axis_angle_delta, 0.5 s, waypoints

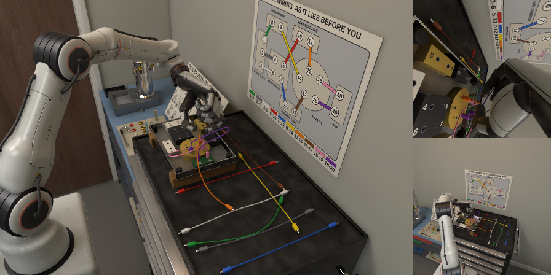R 579 130 117, -40 -67 -63, 86 -51 -1, 8, tips 24 45 155, 25 88 156, 9 62 105, -14 57 94, -30 56 84. Base. Camera 238 -651 740, 34 72 -60, 91 -42 0

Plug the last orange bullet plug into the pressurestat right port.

position: 3.1 -0.2 9.1; rotation: 0.77 -0.58 -0.27 36.1; gripper: 0.9; thumb: 0.0 0.0 0.0; index: 0.0 0.0 0.0; middle: 0.0 0.0 0.0; ring: 0.0 0.0 -0.1; little: 0.0 0.0 0.0
base: 0.0 0.0 0.0
